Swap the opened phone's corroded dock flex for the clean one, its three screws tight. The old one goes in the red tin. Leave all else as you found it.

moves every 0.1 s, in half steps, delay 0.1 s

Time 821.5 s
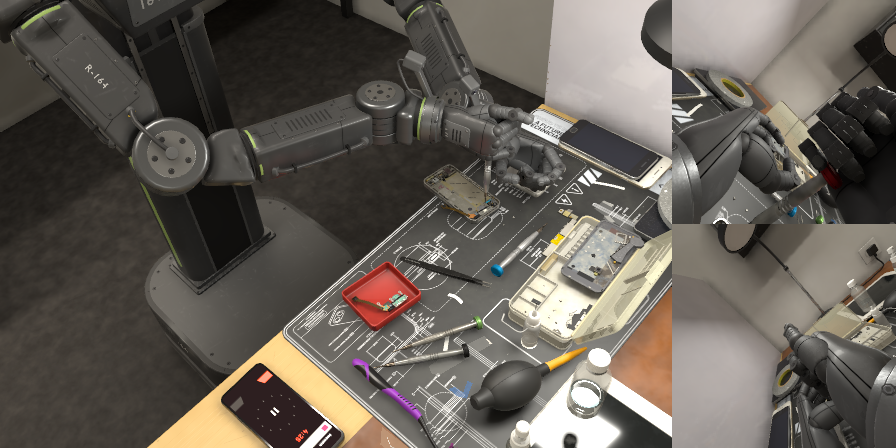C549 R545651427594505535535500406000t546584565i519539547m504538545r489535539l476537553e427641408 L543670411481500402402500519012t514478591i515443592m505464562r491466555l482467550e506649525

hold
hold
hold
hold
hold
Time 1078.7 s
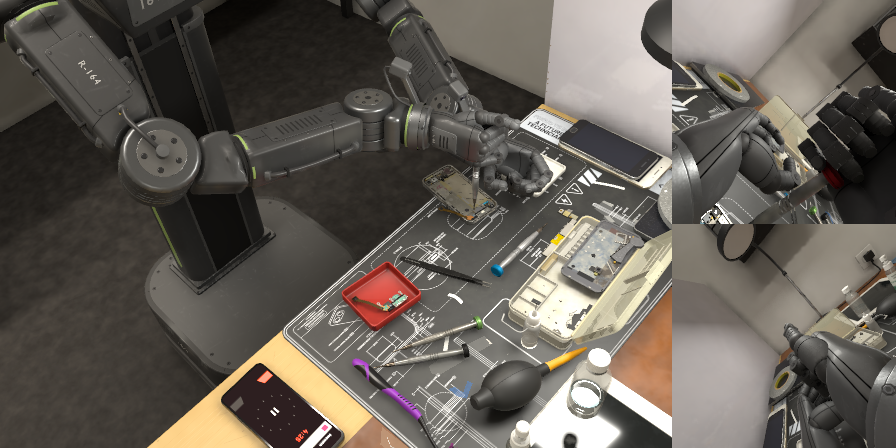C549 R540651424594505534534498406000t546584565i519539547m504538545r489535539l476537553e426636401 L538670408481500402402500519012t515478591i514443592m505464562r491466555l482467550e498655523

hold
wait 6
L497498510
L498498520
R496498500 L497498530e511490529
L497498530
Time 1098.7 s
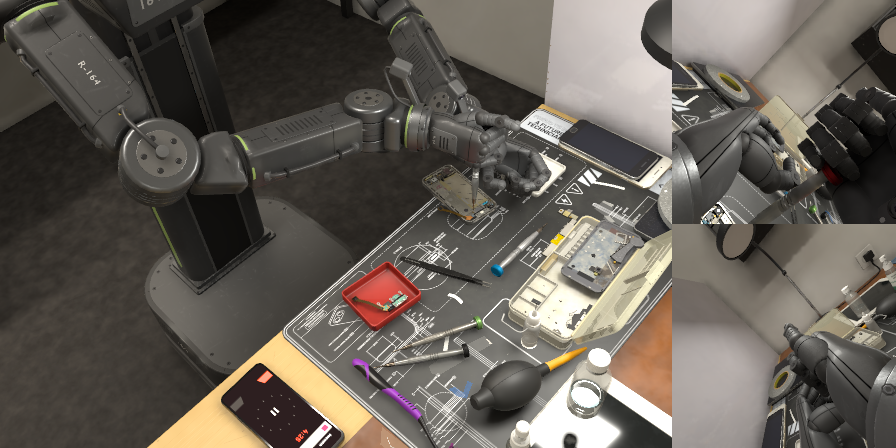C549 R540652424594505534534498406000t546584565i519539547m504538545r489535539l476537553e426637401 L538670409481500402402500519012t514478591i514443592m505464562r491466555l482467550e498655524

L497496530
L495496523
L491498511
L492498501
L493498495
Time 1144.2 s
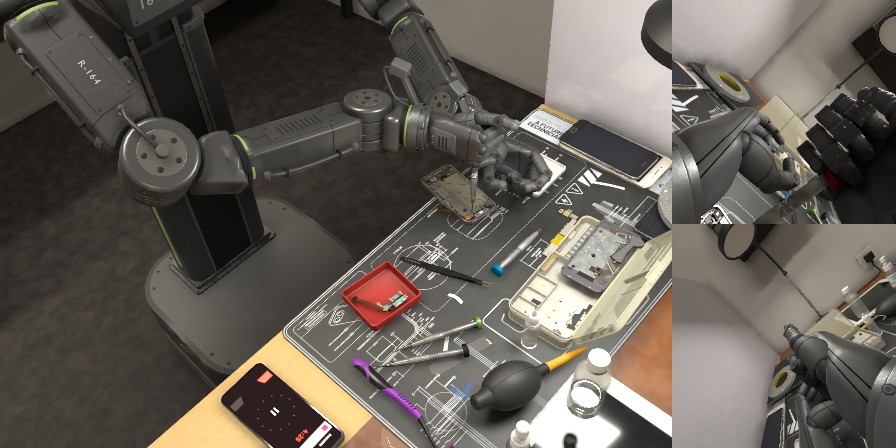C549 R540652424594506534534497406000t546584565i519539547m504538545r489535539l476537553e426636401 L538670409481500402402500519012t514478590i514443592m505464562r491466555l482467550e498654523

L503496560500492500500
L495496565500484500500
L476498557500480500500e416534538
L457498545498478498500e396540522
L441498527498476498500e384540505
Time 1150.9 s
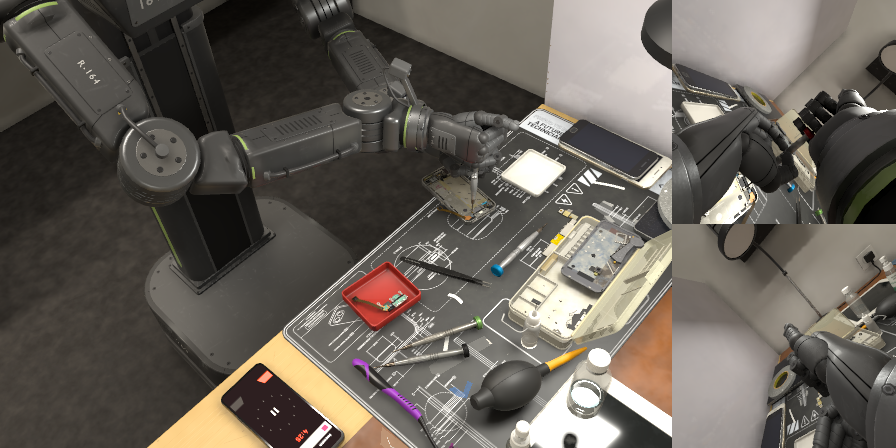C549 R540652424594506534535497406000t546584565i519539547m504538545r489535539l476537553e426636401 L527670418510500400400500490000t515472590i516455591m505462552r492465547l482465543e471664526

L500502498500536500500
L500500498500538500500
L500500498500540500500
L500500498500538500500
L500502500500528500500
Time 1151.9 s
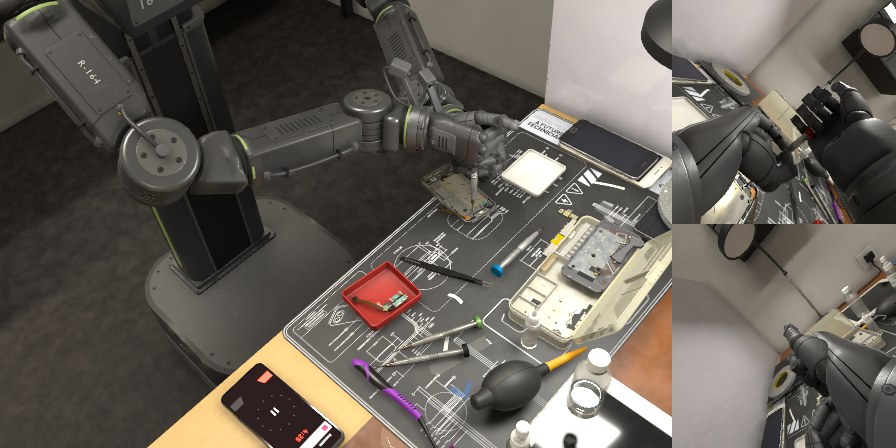C549 R540652425594506534535497406000t546584565i519539547m504538545r489535539l476537553e426636401 L526670417476499403403500524000t516471590i516455592m505462552r492465547l482465543e495655534

hold
hold
hold
L498500496500514500500
L498500496500528500500
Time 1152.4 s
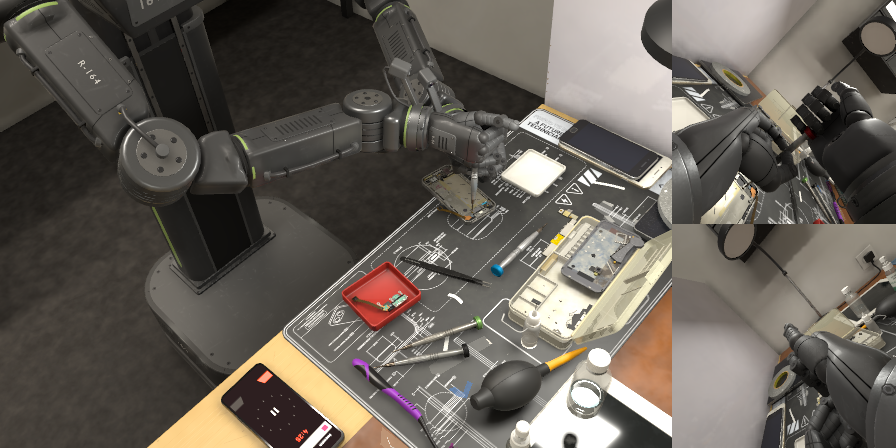C549 R540652424594505534534497406000t546584565i519539547m504538545r489535539l476537553e426636401 L526670417475500403403500525000t516471590i516455592m505462552r492465547l482465543e494655534

L500500498500540500500t498494497i501507496r499499499
L500500500500542500500
L500500500500544500500
L500500500502542500500
L500500500502530500500
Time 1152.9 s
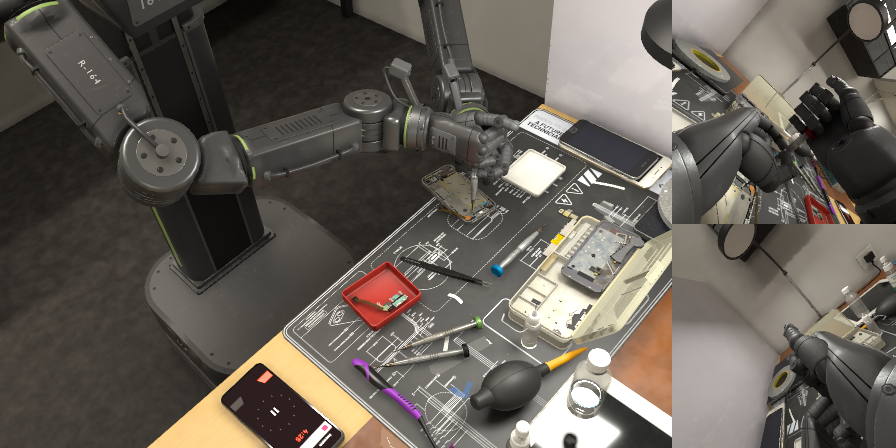C549 R540652424594506534535497406000t546584565i519539547m504538545r489535539l476537553e426636400 L526670417450499414414500550000t515470589i516455591m505462552r491464547l481465542e514640531

hold
hold
hold
L496500500
hold
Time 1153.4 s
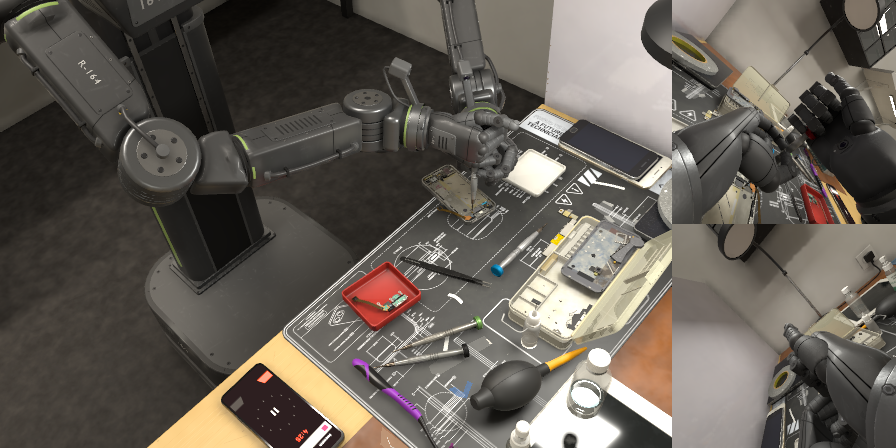C549 R540652425594506534534497406000t546584565i519539547m504538545r489535539l476537553e426636401 L526670417441500419419500559000t515471590i516455592m505462552r491464547l481465542e520634528

hold
hold
Lt499496498i501505497
Lt500499499i501502499
Lt500501500i500499500
Lt500501500
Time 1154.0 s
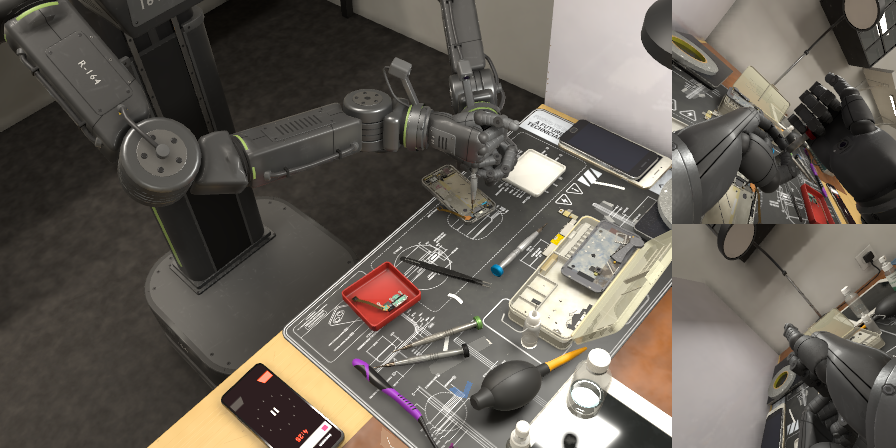C549 R540652424594506534534497406000t546584565i519539547m504538545r489535539l476537553e426636401 L526670417441500419419500559000t514471590i516455592m505462552r491464547l481465542e520634528

Lt500502500i499498500
Lt500503500i499498500
Lt500506500i499492499m500500502r500501501l500500501
Lt500507500i499489499m500501505l501502502
Lt500504501i499492500m500501507r500500504l500501503
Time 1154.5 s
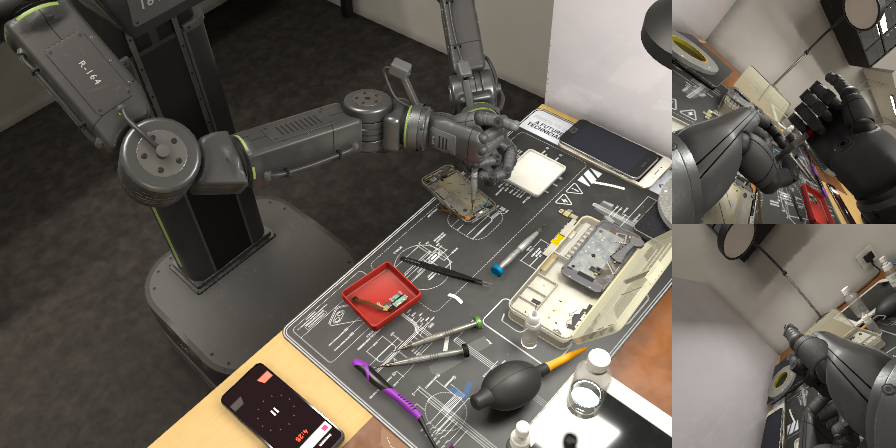C549 R540652424594506534534497406000t546584565i519539547m504538545r489535539l476537553e426636401 L525670417441500419419500559007t514475590i515449591m505462553r491465547l481465543e520634528

Lm500501506r500501503l501502505
Lm500500505r500501506
Ll500500503
Lm500500502r500500503l500500502
L498496500500488498500r500500502
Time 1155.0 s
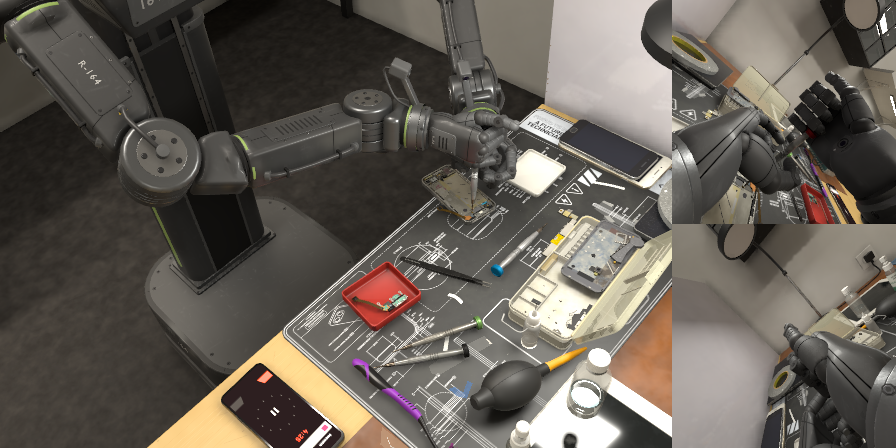C549 R540652424594506534534497406000t546584565i519539547m504538545r489535539l476537553e426636401 L525670417441500419419500559012t514478591i514443592m505464561r491466554l482467548e520634528

L498492500500474498500l501500501
L496492502500464500500l501500501
L494494503500460500500r500500501
L494498503500458500500
L496498502498458500500e378590510
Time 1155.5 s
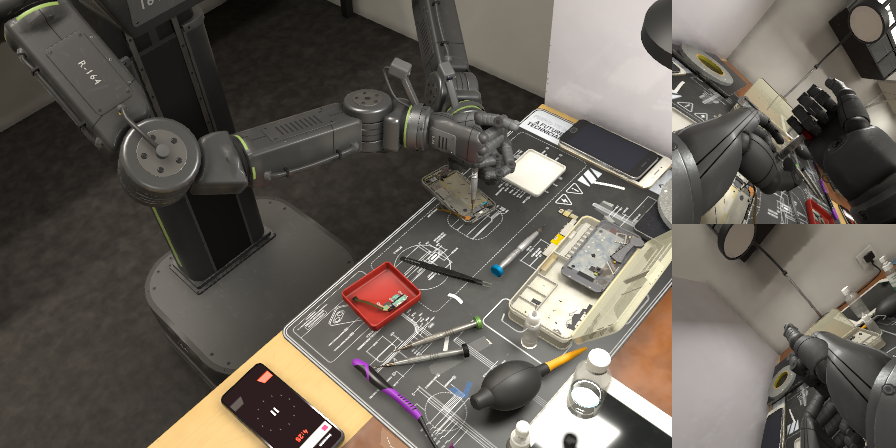C549 R540652425594506534535497406000t546584565i519539547m504538545r489535539l476537553e426636401 L526669417459500409409500541012t514478591i514443592m505464562r491466555l482467550e512642533

L498500504500458500500
L498500504500456500500e348580477
L498500504500456500500
L496500504498456500500e395540466
L496502502498456500500
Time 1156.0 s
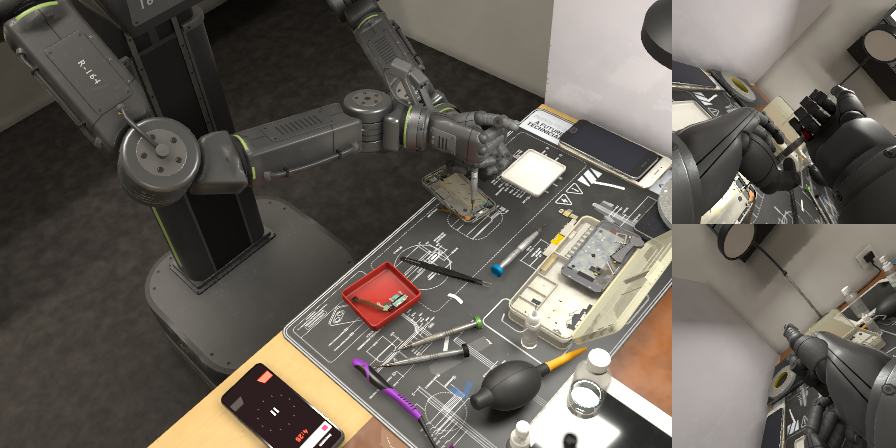C549 R540652424594505534535497406000t546584565i519539547m504538545r489535539l476537553e426636401 L527669417488500401401500512012t514478591i514443592m505464562r491466555l482467550e483660532

L496500500500460500500
L496500500500472500500
L496498500500484500500
hold
hold
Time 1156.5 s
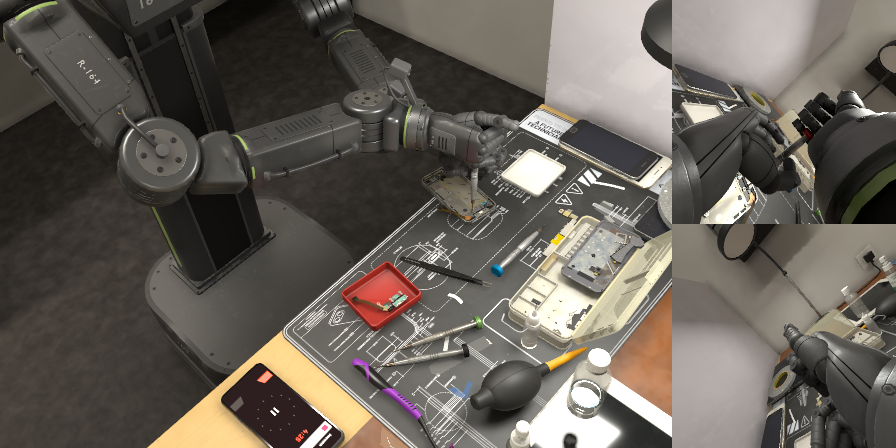C549 R540652424594505534534497406000t546584565i519539547m504538545r489535539l476537553e426636401 L527669418510500401401500490012t514478591i514443592m505464562r491466555l482467550e471664527

hold
hold
R496500500
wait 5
Lt500495500i501505500
hold
Li501505500
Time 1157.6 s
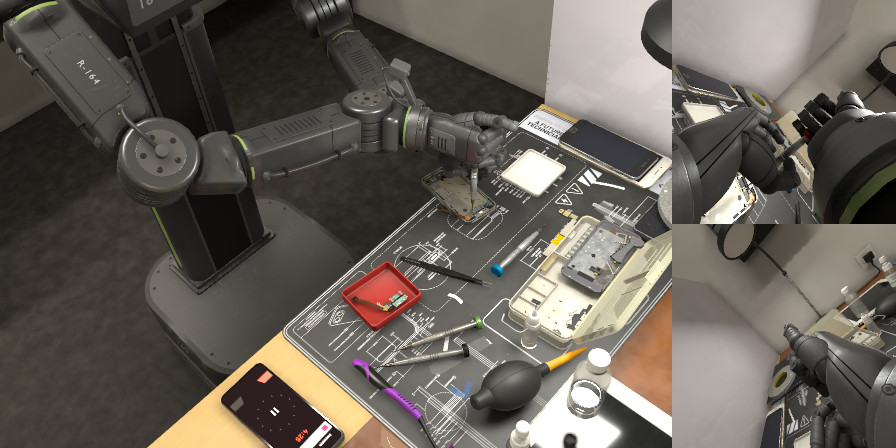C549 R540652424594506534534497406000t546584565i519539547m504538545r489535539l476537553e426636401 L527669418511500401401500489011t514478591i514444592m505464562r491466555l482467550e471664526

Li500505500
Lt500499500i500505500
Lt500499500i500505500
Lt500498500i501505500
Lt500502500i501505500
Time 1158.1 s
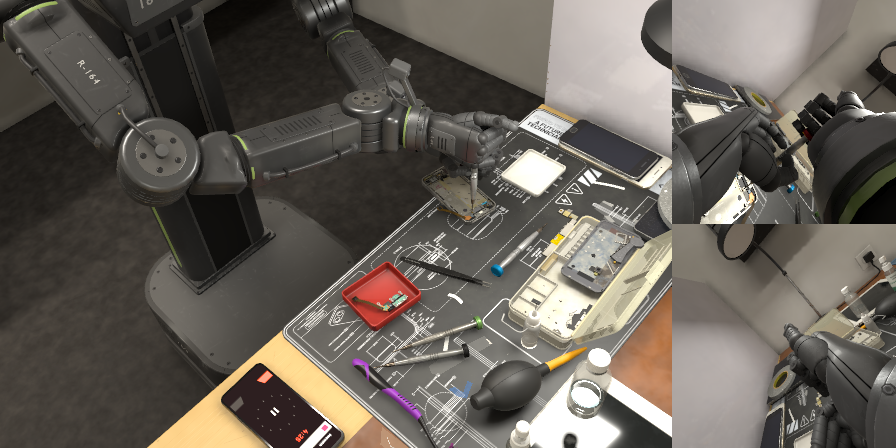C549 R540652424594506534534497406000t546584565i519539547m504538545r489535539l476537553e426636401 L527669418511500401401500489003t514473591i515452592m505464562r491466555l482467550e471664526

Lt500500499i500502499
Lt500497498i500502498r500500499
Lt501495498i501503497m500500498r500500497l500500498
Lt501495498m500500497
Lt501494498i501505498
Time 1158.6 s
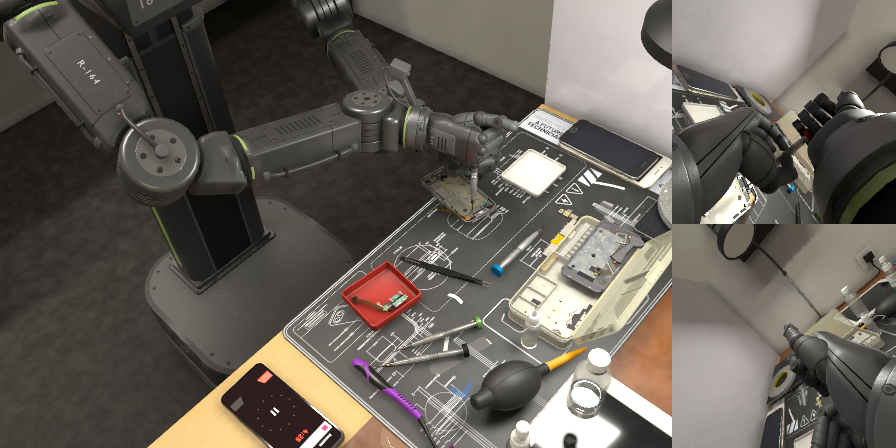C549 R540652424594506534534497406000t546584565i519539547m504538545r489535539l476537553e426636401 L527669418511500401401500489000t514472590i516455591m505464562r491466555l482467550e471664526

Lt501493497m500500497r500500498l501500498
L500500498i501506497m500500497r500500498
Lt501492497r500500498l501499498
L498500498m500500497r500500498l500500498
Li500506497r500500498
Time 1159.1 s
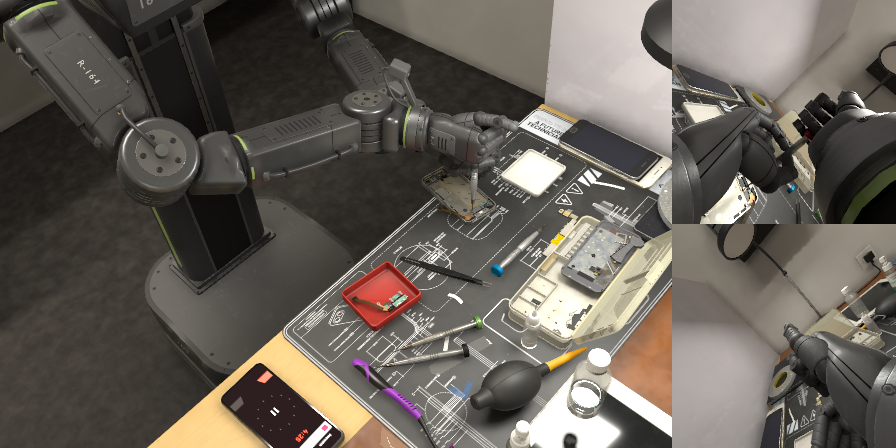C549 R540652424594506534535497406000t546584565i519539547m504538545r489535539l476537553e426636401 L527670418511500401401500489000t515472590i517456591m505464557r492466551l483467546e471664526

Lm500500498r500500498l500500498
hold
L500500498m500499498r500499498
hold
hold
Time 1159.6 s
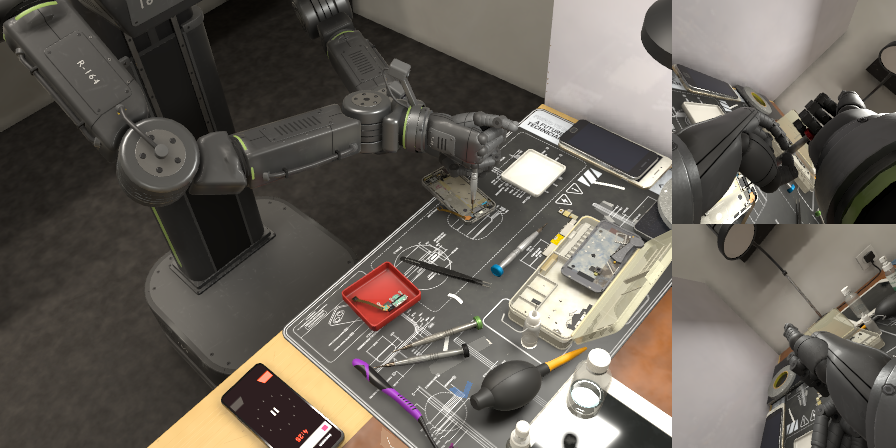C549 R539652424594506535535497406000t546584565i519539547m504538545r489535539l476537553e426636400 L527670418511500401401500489000t515472591i517456591m505463554r492466549l482467544e471664526

hold
hold
L498502498
hold
hold
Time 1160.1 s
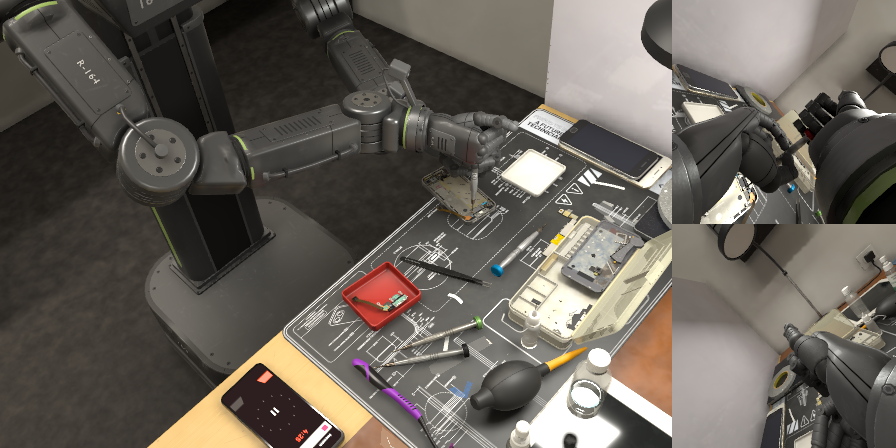C549 R539652424594505535535497406000t546584565i519539547m504538545r489535539l476537553e426636401 L527670418511500401401500489000t515472591i517456591m505463553r492465548l482467544e471664526

hold
hold
hold
hold
hold
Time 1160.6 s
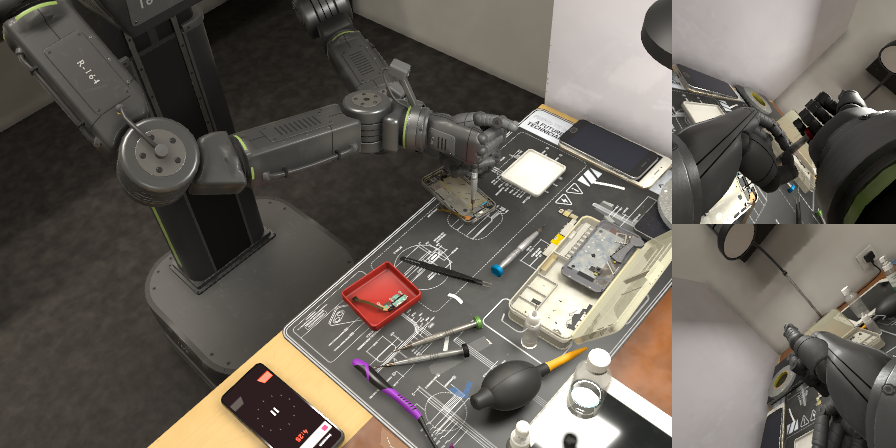C549 R539652424594505535535497406000t546584565i519539547m504538545r489535539l476537553e426636401 L527670417511500401401500489000t516472591i517456591m505463553r492465548l482467544e471664526

L500500498500514500500
L500500498500526500500
L502500498500536500500
L500500498500538500500
L500500498500540500500
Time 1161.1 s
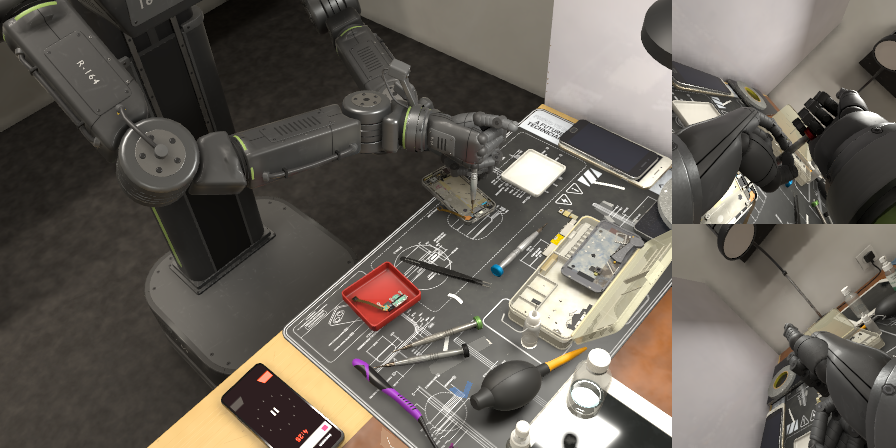C549 R539652424594506535535497406000t546584565i519539547m504538545r489535539l476537553e426636400 L527670417499500400400500501000t515472591i517456591m505463553r492465548l482467544e476662529

L500500498502538500500
L500502500502528500500
hold
hold
hold
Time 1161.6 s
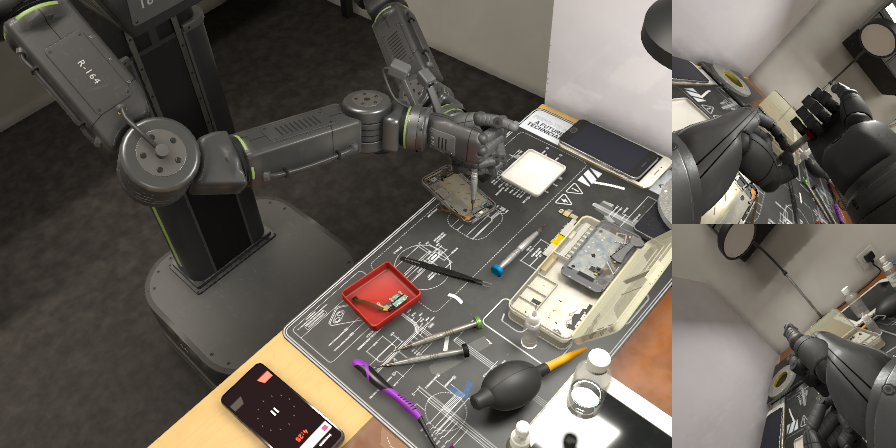C549 R540652425594506535535497406000t546584565i519539547m504538545r489535539l476537553e426636400 L527670417476500403403500524000t516471591i517456591m505463553r492465548l482467544e494655534

hold
hold
hold
hold
hold
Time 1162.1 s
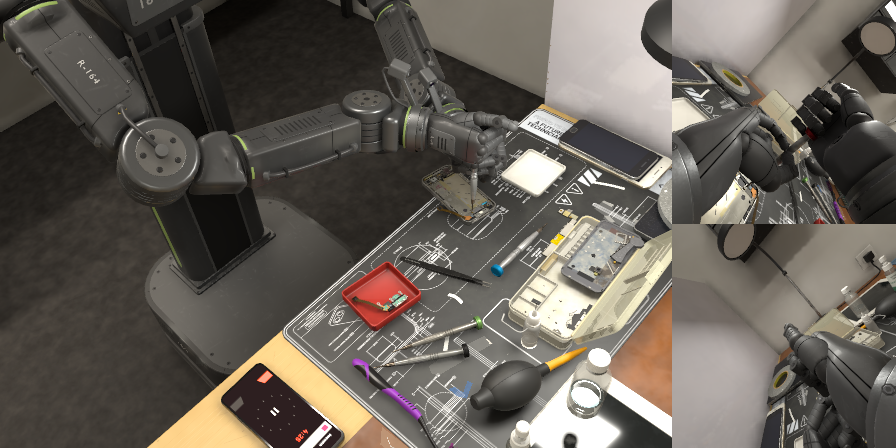C549 R539652424594505534535497406000t546584565i519539547m504538545r489535539l476537553e426636401 L526670417475500403403500525000t516471591i517456591m505463553r492465548l482467544e495654534

hold
hold
L496498496500514500500
L495498494498528500500
L498500496500538500500
L500500498500542500500
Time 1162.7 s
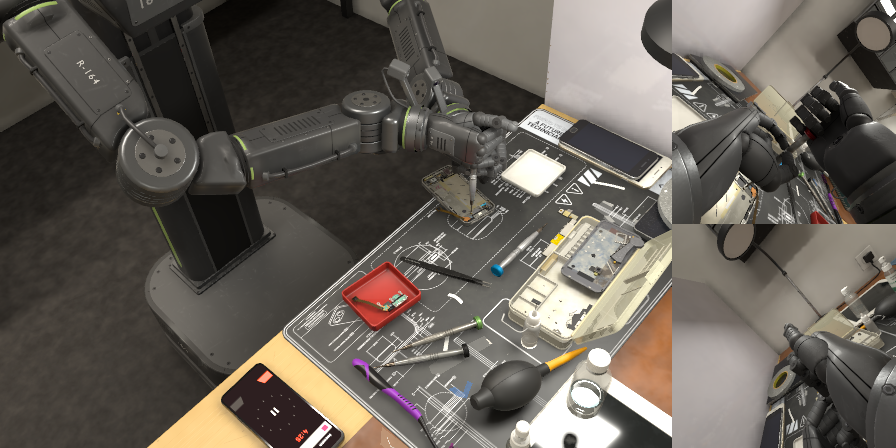C549 R539652424594506534534497406000t546584565i519539547m504538545r489535539l476537553e426636400 L526670417466499406406500534000t516471590i517455591m505463553r492465548l482467544e501650534

L500500500502544500500
L500500500502542500500
L500500500502530500500
hold
hold
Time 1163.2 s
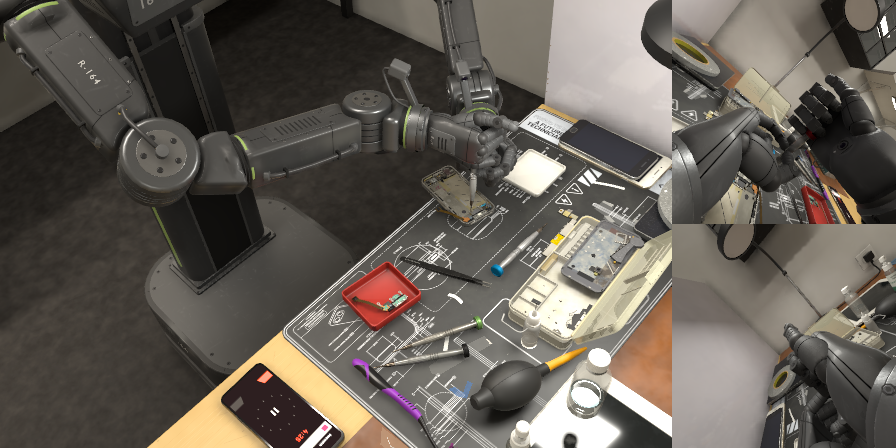C549 R540652424594505534535497406000t546584565i519539547m504538545r489535539l476537553e426636401 L526670417442500418418500558000t516471591i517455592m505463553r492465548l482467544e519635528

hold
hold
hold
hold
hold
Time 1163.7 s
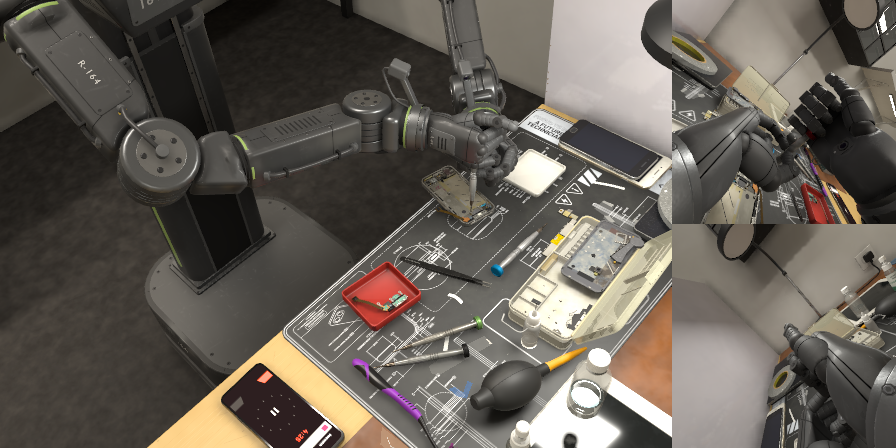C549 R540652425594505534534497406000t546584565i519539547m504538545r489535539l476537553e426636401 L526670417441500419419500559000t516471591i517455592m505463553r492465548l482467544e520633528

Lt500496498i500503498
Lt500501500i500501500
Li500499500
Lt500502500i500498500
Lt500503500i500497500
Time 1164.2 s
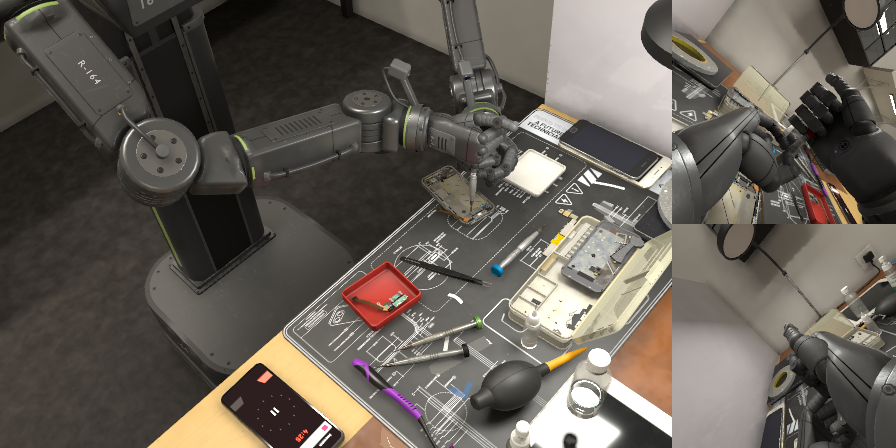C549 R540652424594505534534497406000t546584565i519539547m504538545r489535539l476537553e426636401 L526670417441500419419500559001t516472591i517455592m505463553r492465548l482467544e520634528

Lt500503500i500497500
Lt499508500i499490500m500501503r500500502l500500501
Lt498505500i498491500m500500505r500501505l500500503
Lt498503500m500500505
Li498497500m500500505l500501503
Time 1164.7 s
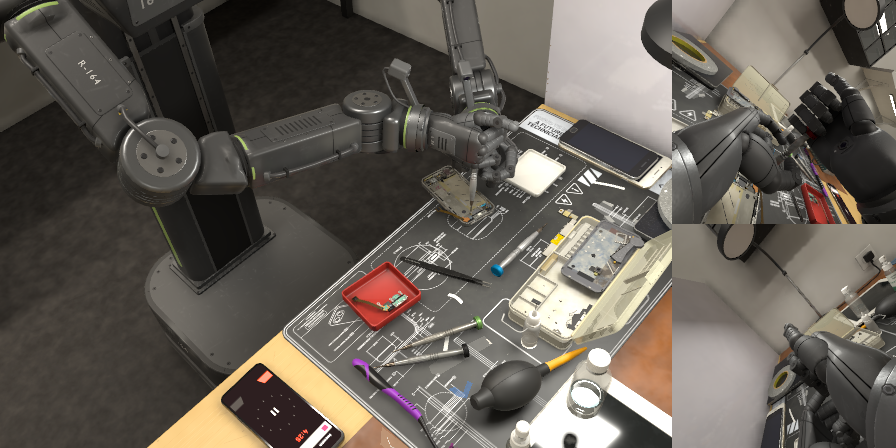C549 R540652424594505534534497406000t546584565i519539547m504538545r489535539l476537553e426636401 L526670417441500419419500559012t515479591i516445592m505463556r492466551l482467546e520634528

Lt500499500m500500505r500500502l500500501
Lr500500502l500500501
L496496498500492500500l500500501
L494494497500480500500m500500501r500500502l501501502
L492492497500468500500
